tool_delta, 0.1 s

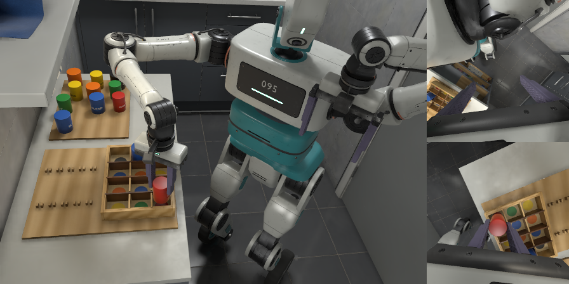R -72 800 659, 0 100 0, -93 0 37, 46. L 336 578 642, 0 100 0, 80 0 -59, 128. Base. Camera 911, 6 68 73, 100 -9 0

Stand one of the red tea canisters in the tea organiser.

R500500519500500500489 L500500500
